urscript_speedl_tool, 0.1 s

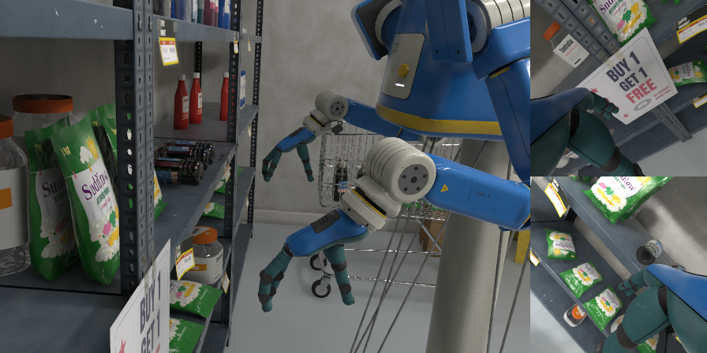R 82 346 1279, 1 100 -1, -100 1 -9, 96, tips 15 -12 123, 21 106 124, 4 106 125. L 79 347 632, 0 100 0, 99 0 12, 96, tips 15 12 123, 21 -106 124, 4 -106 125. Base. Camera 384, 1 26 96, 100 -5 0

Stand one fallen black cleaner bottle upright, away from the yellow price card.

speedl(in_tool([-0.073, 0.036, 0.037, 0.15, 0.25, 0.65]), a=5) # right
rq_move(0) # right
set_thumb([0.000, 0.000, 0.000]) # right
set_index([0.000, 0.000, 0.000]) # right
set_middle([0.000, 0.000, 0.000]) # right
speedl(in_tool([0.000, 0.000, 0.000, 0.00, 0.00, 0.00]), a=5) # left
rq_move(0) # left
set_thumb([0.000, 0.000, 0.000]) # left
set_index([0.000, 0.000, 0.000]) # left
set_middle([0.000, 0.000, 0.000]) # left
set_base([0.000, 0.000, 0.00])
